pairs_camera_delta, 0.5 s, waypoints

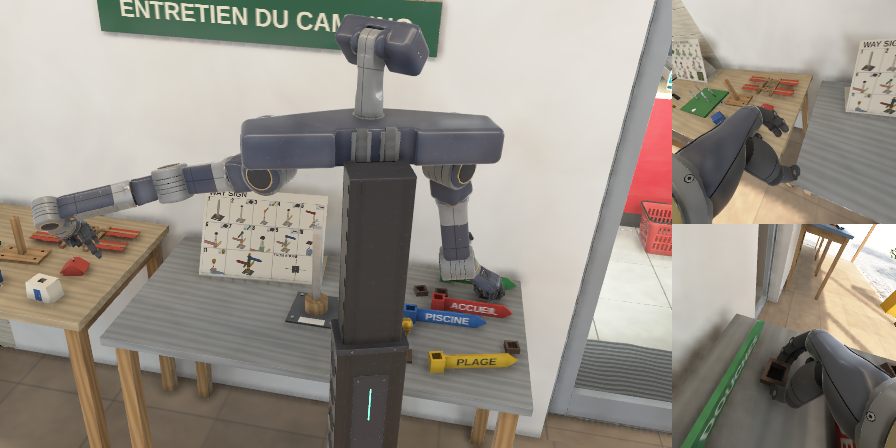R 500 228 2074, 10 65 75, 95 18 -27, 36, tips 15 18 124, 24 70 125, 6 70 125, -10 40 65, -22 39 58. L -658 64 1714, 35 71 61, 47 43 -77, 56, tips 15 -12 125, 24 -82 125, 6 -83 125, -10 -40 66, -21 -40 59. Base. Camera 1938, 3 -88 -48

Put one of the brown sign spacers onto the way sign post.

R: position x=+0 y=-28 z=-15 rotation rx=+0.0 ry=-0.3 rz=-0.1 grip=-15 thumb thumb_x=+1 thumb_y=+10 thumb_z=-2 index index_x=+0 index_y=-5 index_z=-1 middle middle_x=+0 middle_y=-5 middle_z=-2 ring ring_x=+0 ring_y=+0 ring_z=-5 little little_x=+1 little_y=+0 little_z=-4 | L: position x=+0 y=+0 z=+0 grip=+1 thumb thumb_x=+0 thumb_y=+0 thumb_z=+0 index index_x=+0 index_y=-1 index_z=+0 middle middle_x=+0 middle_y=+0 middle_z=+0 ring ring_x=+0 ring_y=+0 ring_z=+0 little little_x=+0 little_y=+0 little_z=+0 | base forward=+0 left=+0 turn_left=+0.0
